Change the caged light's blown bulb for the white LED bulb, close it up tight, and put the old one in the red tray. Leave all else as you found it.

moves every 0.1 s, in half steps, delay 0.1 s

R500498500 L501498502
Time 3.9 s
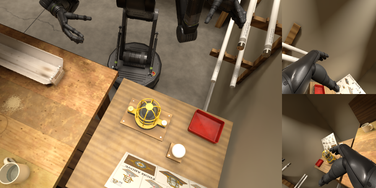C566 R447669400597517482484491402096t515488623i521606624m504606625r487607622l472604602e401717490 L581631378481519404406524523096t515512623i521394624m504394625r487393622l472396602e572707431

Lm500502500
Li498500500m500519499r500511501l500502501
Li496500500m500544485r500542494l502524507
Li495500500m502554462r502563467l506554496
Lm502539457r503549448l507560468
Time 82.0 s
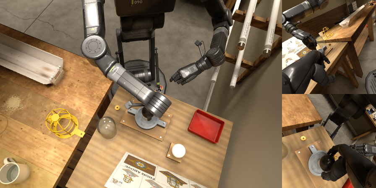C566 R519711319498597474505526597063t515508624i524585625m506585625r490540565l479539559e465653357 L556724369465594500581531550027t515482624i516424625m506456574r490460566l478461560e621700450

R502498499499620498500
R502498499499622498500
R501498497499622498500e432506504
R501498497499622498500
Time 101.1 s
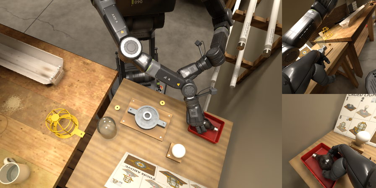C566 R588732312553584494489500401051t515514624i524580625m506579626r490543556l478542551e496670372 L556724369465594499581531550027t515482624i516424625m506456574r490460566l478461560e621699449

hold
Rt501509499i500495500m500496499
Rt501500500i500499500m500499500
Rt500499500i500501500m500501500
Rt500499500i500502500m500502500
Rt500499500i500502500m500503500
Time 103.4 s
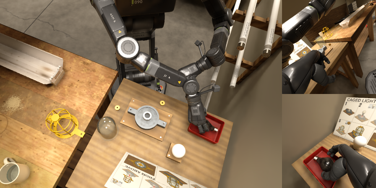C566 R588723312553585494489500401062t515509624i524585625m506585625r490541562l478540557e493667370 L556724369465594500581531550027t515482624i516424625m506456574r490460566l478461560e621699449

R492396495498498504500r500500502l500500502
R479402482492492510500r500500502e477446474
R462422465486484516500r500500502l500500501e467448473
R448454450481478519500e459462476
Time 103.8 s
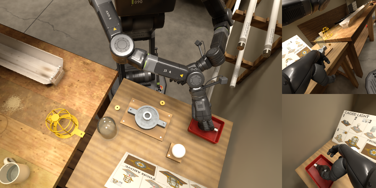C566 R586705310550587493493496400061t516509624i524585625m506584625r490541565l478539559e489658364 L556724369465594499581531550027t515482624i516424625m506456574r490460566l478461560e621699449

R442480444479474520500e461476479
R440494445479474523500
R440496445479474523500
R442498444479476523500
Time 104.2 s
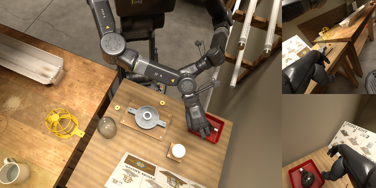C566 R575701299538592488511483402061t516509624i524585625m506584625r490541566l479539560e481652360 L556724369465594500581531550027t515482624i516424625m506456574r490460566l478461560e621699449

R442498444479474523500
R441498447478476521500
R440498445476476522500
R440500445478476521500e477486493
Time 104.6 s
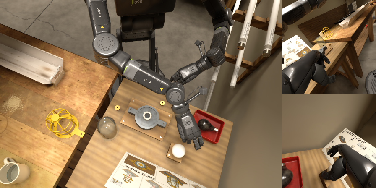C566 R563701287527594480530472409061t516509624i524585625m506584625r490541566l479539560e475651358 L556724369465594499581531550027t515482624i516424625m506456574r490460566l478461560e621699450

R441502447479476523500
R458514463484482517500
R476528480492490510500
R490524495
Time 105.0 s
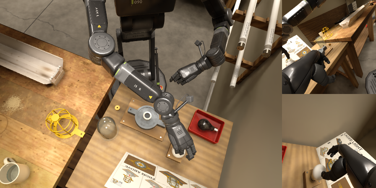C566 R553703277518594471547466418061t516509624i524585625m506584625r490541566l479539560e471649357 L556724369465594499581531550027t515482624i516424625m506456574r490460566l478461560e621699450

R496508500498498501500
hold
hold
hold
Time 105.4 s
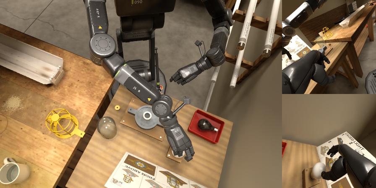C566 R553706277517594471549466419061t516509624i524585625m506584625r490541566l479539560e471651357 L556724369465594500581531550027t515482624i516424625m506456574r490460566l478461560e621699450

R497514502t499495500i499505500m500506500
R498532504499500498500t499493500i499507500m500507500
R498548504
R498550501t500497500i500502500
R498546501
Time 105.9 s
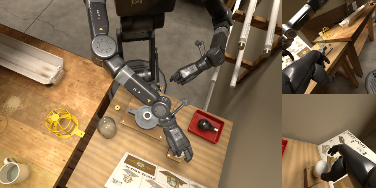C566 R553711277518594470548466420073t515503624i523591625m506591625r490541566l479539560e472654358 L556724369465594500581531550027t515482624i516424625m506456574r490460566l478461560e621699450

R499538503
R498524504
hold
hold
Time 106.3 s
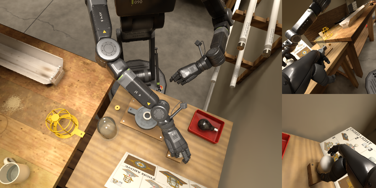C566 R553719277518594470548466420074t515502624i523591625m506591625r490541566l479539560e475659360 L556724369465594500581531550027t515482624i516424625m506456574r490460566l478461560e621699450

R497496502
hold
Rt500505500i500494500m500495500
hold
Rt500505500i500494500m500495500
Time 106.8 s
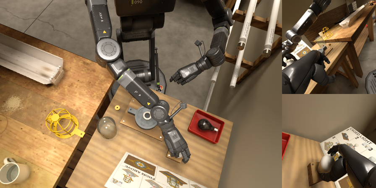C566 R553719277518594470548466420069t515505624i523588625m506588625r490541566l479539560e475660360 L556724369465594500581531550027t515482624i516424625m506456574r490460566l478461560e621699450

Rt500504500i500495500m500495500
Rt500504500i500495500m500495500
Rt500504500i500495500m500495500
Rt500504500i500495500m500495500
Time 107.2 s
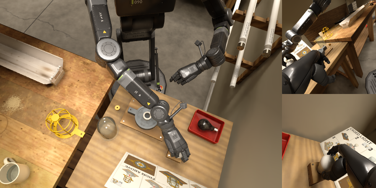C566 R553719277518594470548466420057t515510624i523581625m506582625r490541566l479539560e475660360 L556724369465594500581531550027t515482624i516424625m506456574r490460566l478461560e621699450

Rt500499500i501500500m500495500
Rt500501500i500499500m500499500
Rt500509500i500497500m500498500r500500499l500500499
Rt501516499i499493500m500495499r500500497l501500497
Rt501519498i499492499m500492498
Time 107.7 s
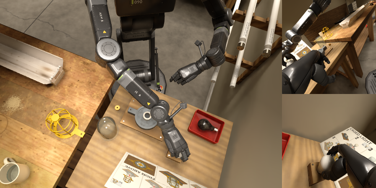C566 R553719277518594470548465420055t515510625i524579625m506580625r490541566l479539559e475660360 L556724369465594500581531550027t515482624i516424625m506456574r490460566l478461560e621699450

R498488501t501517498i499491499r500500497l501501497
R498472501t501518498i499489499m500490498r500500497l501500497
R498448501l500500498e486466490
R497426502r500500497l500500498e479452485
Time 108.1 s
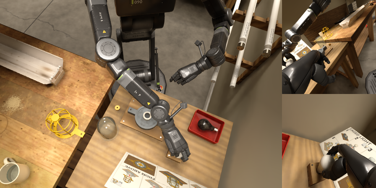C566 R553718277518594470548466420052t515512625i524579625m506579625r490541562l479539555e474659360 L556724369465594500581531550027t515482624i516424625m506456574r490460566l478461560e621699450

R489414509500494500500
R480416524502480499500t501519497i499491498r499501497l500501498
R468436536502466499500
R463464539500458500500
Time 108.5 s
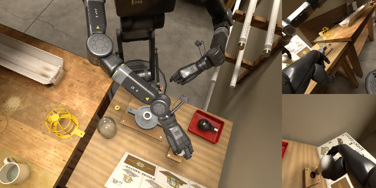C566 R552703278519594471552466422052t515512625i524578626m506578625r490541558l479540553e467649356 L556724369465594500581531550027t515482624i516424625m506456574r490460566l478461560e621699450

R463490542500456500500i499491499r500501498l500501499
R463500542500456500500
R464500541502456499500
R462498545502452499500e444558511
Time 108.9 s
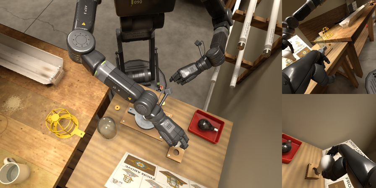C566 R545699286526594478572466440052t515512624i524578625m506579625r490542556l478541552e452644356 L556724369465594499581531550027t515482624i516424625m506456574r490460566l478461560e621699450

R456498551502446499500e448582518
R451498554500442500500e460584523
R445500560500434500500e475568520
R437500572500418500500
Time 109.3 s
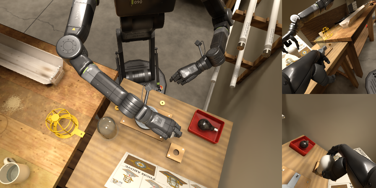C566 R538699296531594488588466467052t515512624i524578625m506579625r490542556l478541551e442656358 L556724369465594500581531550027t515482624i516424625m506456574r490460566l478461560e621699450

R428500585502406499500
R424498590502400499500
R434506579502414499500
R456522554502440499500
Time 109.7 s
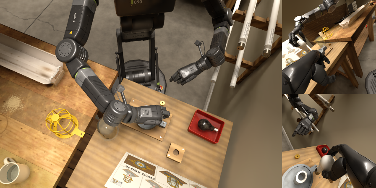C566 R524699311533594507592466521052t515512624i524578625m506579625r490542556l478541551e441662360 L556724369465594500581531550027t515482624i516424625m506456574r490460566l478461560e621699450

R479532530503468501500
R491524512
R497508507503496501500
hold
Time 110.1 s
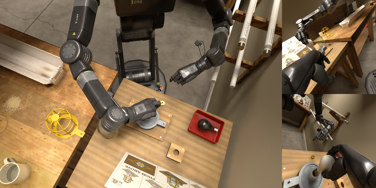C566 R519703319530594516582466546052t515512624i524578625m506579625r490542556l478541551e444664360 L556724369465594500581531550027t515482624i516424625m506456574r490460566l478461560e621699450

hold
R498502501
R500506500502500499500
R500512500
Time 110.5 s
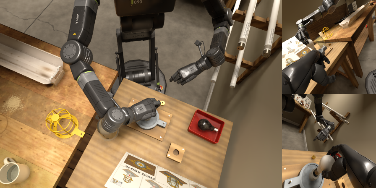C566 R519704319530594517582465546052t515512624i524578625m506579625r490542556l478541551e445664360 L556724369465594499581531550027t515482624i516424625m506456574r490460566l478461560e621699450

R498514501
R498516501
R498516501
R499514503
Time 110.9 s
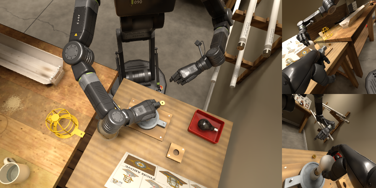C566 R519707319530594518582465546052t515512624i524578625m506579625r490542556l478541551e446665360 L556724369465594500581531550027t515482624i516424625m506456574r490460566l478461560e621699450

R499512503
R498508501
R498504501
hold
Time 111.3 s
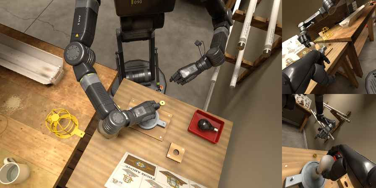C566 R519710319530594518582465546052t516511624i524578625m506578625r490542556l478541551e447666361 L556724369465594500581531550027t515482624i516424625m506456574r490460566l478461560e621699450

hold
R499500503500514500500e468502506
R499500503500532500500
R498502504500554500500
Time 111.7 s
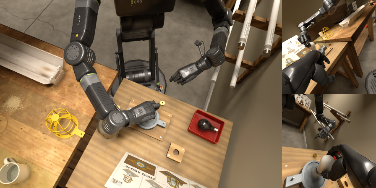C566 R519710319531594518583465544052t516511624i524578625m506578625r490542556l478541551e446666361 L556724369465594500581531550027t515482624i516424625m506456574r490460566l478461560e621699450

R496502505498568501500
R496500505498576501500
R498500504500576500500e408492538
R498500504499566498500
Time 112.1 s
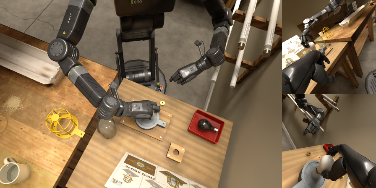C566 R519710319534594503594466507052t516512624i524578625m506578625r490542556l478541551e427670367 L556724369465594499581531550027t515482624i516424625m506456574r490460566l478461560e621699450

R499500503499558498500t499519497m500492498r500501500l500501499e448458511
R499500503499550498500
R498500504500546500500e476470503
R500500504500542500500
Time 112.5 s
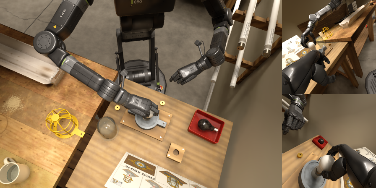C566 R518710319533594489589465469052t516512624i524578625m506578625r490543556l478542551e416663371 L556724369465594499581531550027t515482624i516424625m506456574r490460566l478461560e621699450

R502500503500540500500e497540518
R502500503500542500500
R499500503500554500500
R501500502500566500500
